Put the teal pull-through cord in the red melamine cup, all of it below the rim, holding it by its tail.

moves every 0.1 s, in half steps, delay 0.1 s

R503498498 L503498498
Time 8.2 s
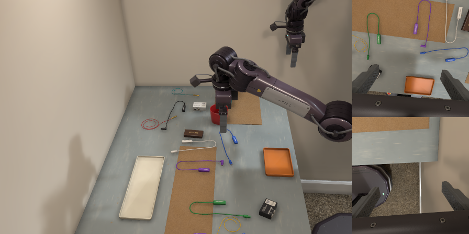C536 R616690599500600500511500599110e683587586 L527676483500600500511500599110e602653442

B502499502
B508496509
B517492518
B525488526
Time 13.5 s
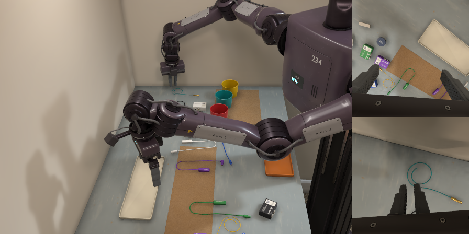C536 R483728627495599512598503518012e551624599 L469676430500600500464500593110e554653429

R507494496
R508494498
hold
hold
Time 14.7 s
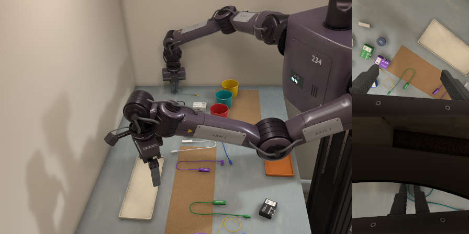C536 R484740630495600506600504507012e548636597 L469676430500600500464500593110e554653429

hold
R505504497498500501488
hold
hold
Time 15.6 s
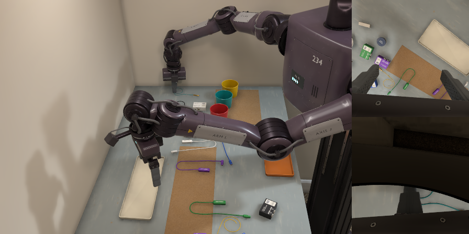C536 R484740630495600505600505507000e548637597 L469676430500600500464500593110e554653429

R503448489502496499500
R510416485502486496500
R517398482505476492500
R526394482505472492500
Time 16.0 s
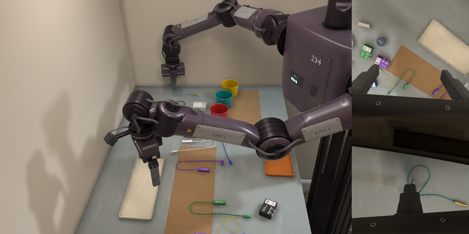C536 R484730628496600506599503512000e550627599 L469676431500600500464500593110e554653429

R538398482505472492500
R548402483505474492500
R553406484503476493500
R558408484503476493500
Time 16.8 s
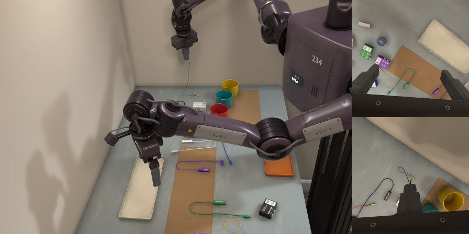C536 R505686621504599515585489551000e570581593 L469676430500600500464500593110e554653429

R544404487504474491500e536452471
R530414491502476492500e526474482
R514430496503480493500e511480484
R504458500
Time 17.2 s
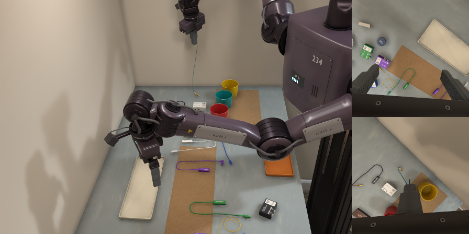C536 R513667619506598519573483566000e578573587 L469676430500600500464500593110e554653429

hold
hold
hold
hold
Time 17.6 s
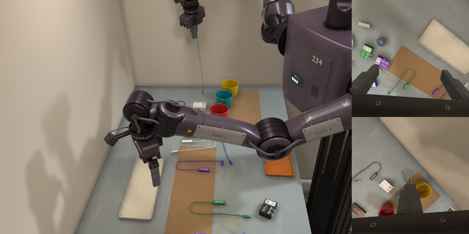C536 R513663620507598520571481567000e578572587 L469676430500600500464500593110e554653429

hold
hold
hold
hold
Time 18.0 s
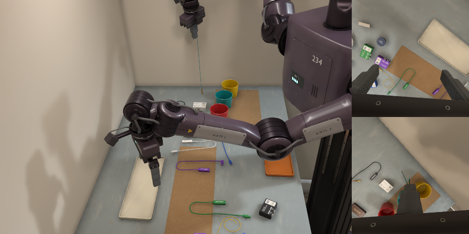C536 R513663620507598519572481567000e578572587 L469676430500600500464500593110e554653429

R503498498500498500500
hold
hold
hold
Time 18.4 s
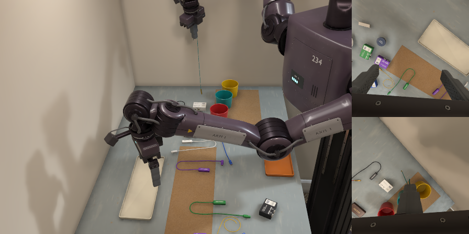C536 R513663620507598519571481568000e578572587 L469676430500600500464500593110e554653429

hold
hold
hold
hold
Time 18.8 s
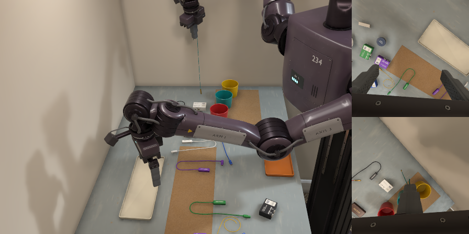C536 R513663620507598519571481568000e578572587 L469676430500600500464500593110e554653429

hold
hold
hold
hold
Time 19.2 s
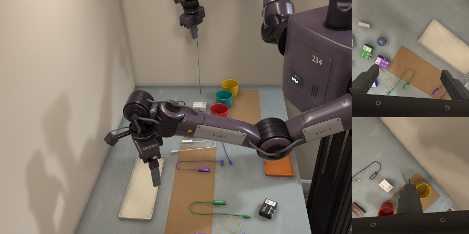C536 R513663620507598519571481568000e578572587 L469676430500600500464500593110e554653429

hold
hold
hold
hold
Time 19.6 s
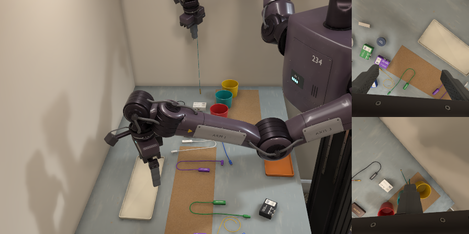C536 R513663620507598519571481568000e578572587 L469676430500600500464500593110e554653429

hold
hold
hold
hold
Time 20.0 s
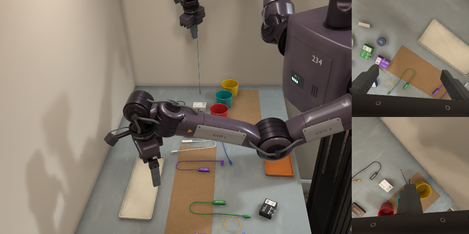C536 R513663620507598519571481568000e578572587 L469676430500600500464500593110e554653429

hold
hold
hold
hold
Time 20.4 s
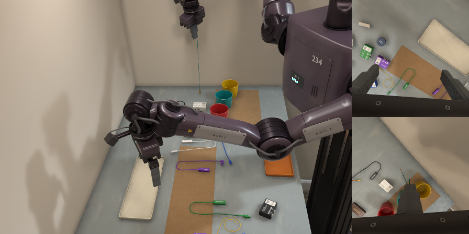C536 R513663620507598519571481568000e578572587 L469676430500600500464500593110e554653429

hold
hold
hold
hold
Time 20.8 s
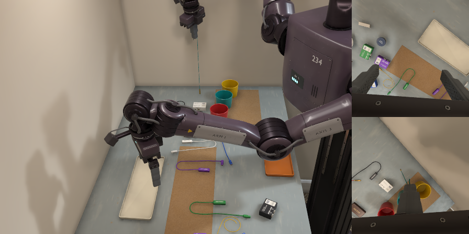C536 R513663620507598519571481568000e578572587 L469676430500600500464500593110e554653429

hold
hold
hold
hold
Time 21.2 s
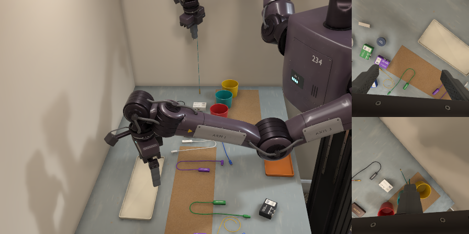C536 R513663620507598519571481568000e578572587 L469676430500600500464500593110e554653429

hold
hold
hold
hold
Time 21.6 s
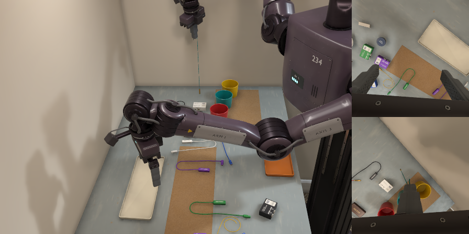C536 R513663620507598519571481568000e578572587 L469676430500600500464500593110e554653429

hold
hold
hold
hold
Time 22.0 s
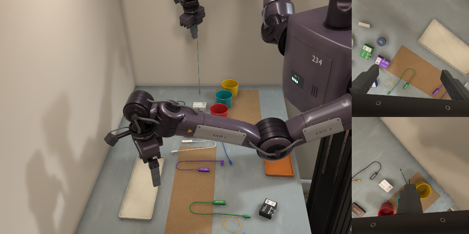C536 R513663620507598519571481568000e578572587 L469676430500600500464500593110e554653429

hold
hold
hold
hold
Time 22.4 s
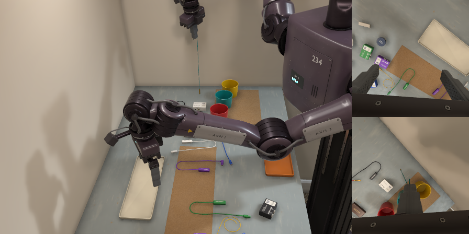C536 R513663620507598519571481568000e578572587 L469676430500600500464500593110e554653429

hold
hold
hold
R505472492491498501500
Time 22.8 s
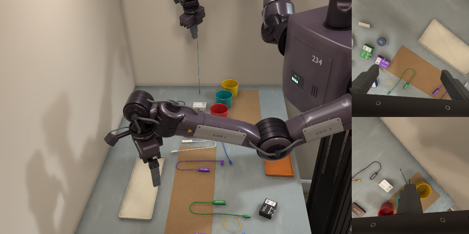C536 R513663620507598519571481568000e578572587 L469676430500600500464500593110e554653429

R508448483483494503500
R515438467481494504500
R519438451480494503500
R525438433479492501500
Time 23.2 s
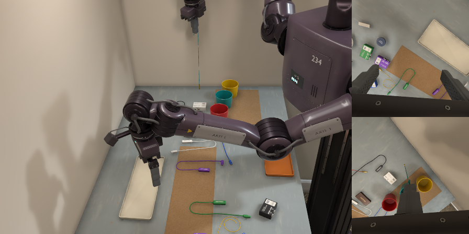C536 R514655616505599510569489572000e582570585 L469676431500600500464500593110e554653429

R529444421480492503500
R531460413480494503500
R534476409479494501500
R533490408479492501500e537522515
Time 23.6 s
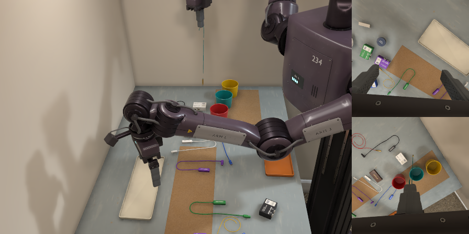C536 R520643600503600496565501576000e591567582 L469676430500600500464500593110e554653429

R533498408479494501500
R532500410478494502500
R531500416478492502500
R526500428480492503500
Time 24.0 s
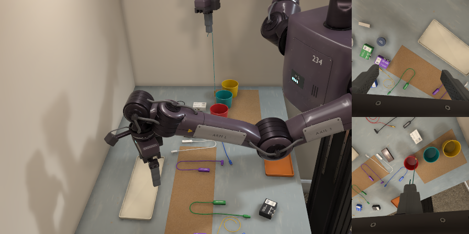C536 R527642578502598479560516578000e603575585 L469676431500600500464500593110e554653429

R521500443482494501500
R516500460487496501500
R510500478
R505498490
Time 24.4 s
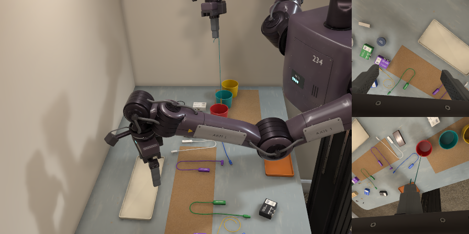C536 R531642568502595469557524579000e606579588 L469676430500600500464500593110e554653429

R504498495
hold
hold
hold
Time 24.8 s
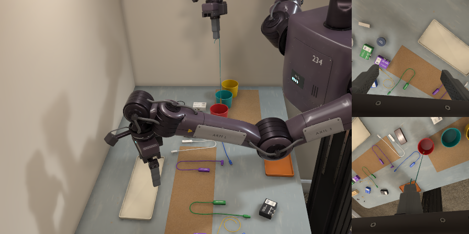C536 R531642566502595468557525578000e606579588 L469676430500600500464500593110e554653429

hold
hold
R502500499
hold
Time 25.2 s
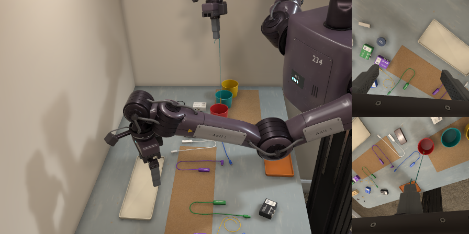C536 R531642567502595468557525578000e606579588 L469676430500600500464500593110e554653429

hold
hold
hold
hold
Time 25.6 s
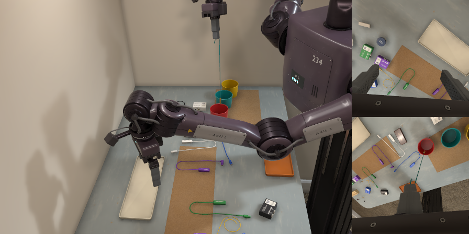C536 R531643567502595468557525578000e606580588 L469676430500600500464500593110e554653429

hold
R503498498
hold
hold
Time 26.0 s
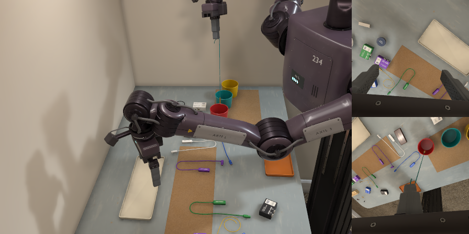C536 R531642566502595468557525578000e606580588 L469676430500600500464500593110e554653429

hold
hold
hold
hold
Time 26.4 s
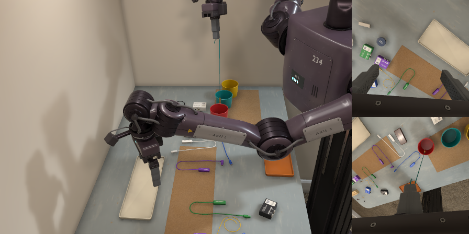C536 R531642566502595468557525578000e606580588 L469676430500600500464500593110e554653429

hold
hold
hold
hold
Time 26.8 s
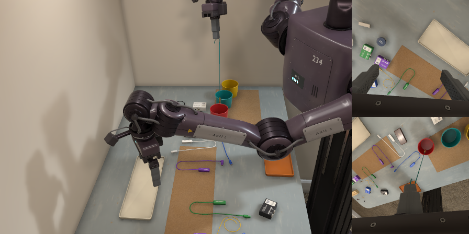C536 R531642566502595468557525578000e606580588 L469676430500600500464500593110e554653429

hold
hold
R502526499503500501500
R502556499507500500500
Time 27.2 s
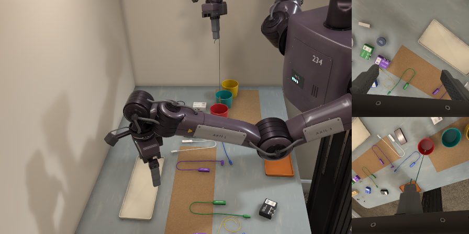C536 R531642566502595468557525578000e606580588 L469676430500600500464500593110e554653429

R502578499510500501500
R502588499511500503500
R503584498510500501500
R503578498510500501500 L503498498
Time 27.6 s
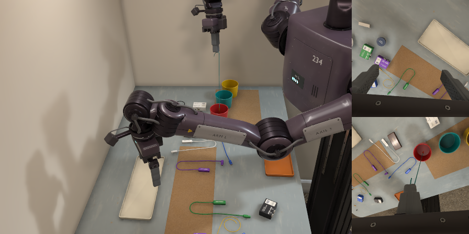C536 R531659567502597474557520580000e605586593 L469676431500600500464500593110e554653429

R502584499513500502500
R503594501513500502500
R504600500513500502500
R504600500513500502500
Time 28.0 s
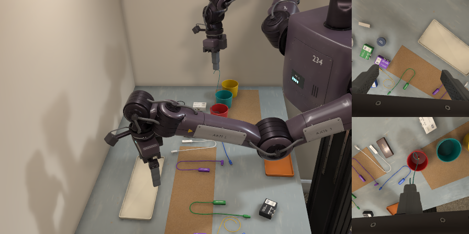C536 R531678566502598482557514581000e600590596 L469676430500600500464500593110e554653429

R506600499513500502500
R505600497514500503500
R507600496514500503500
R509598495513500502500
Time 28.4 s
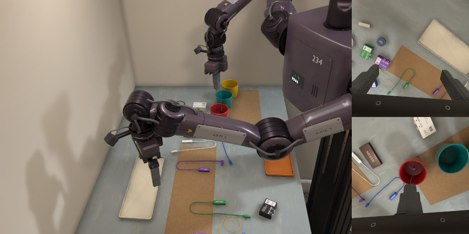C536 R531701566501600492556506582000e588594600 L469676430500600500464500593110e554653429

R510592497510500501500
R508582498508500502500
R506562499505500501500
R505542497
